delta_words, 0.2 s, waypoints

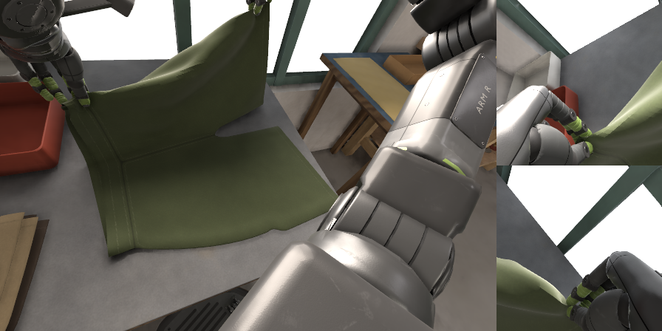R 45 167 557, 1 100 -1, -63 1 78, 0, tips 15 40 124, 22 51 126, 3 50 125, -12 47 122, -28 49 109. L -253 279 318, 0 100 -1, 62 -1 -79, 0, tips 16 -37 124, 22 -51 126, 9 -51 126, -13 -48 121, -27 -49 109. Base. Head -48 45. Camera 422, 14 80 58, 98 -17 0

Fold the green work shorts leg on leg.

R up 3 near 4 tipaway 0t506539477i497475487m502490494r500500500l500501500 L up 2 near 4 tipaway 0t505461479i496525487m496512493r500499500l500500500 B473569439
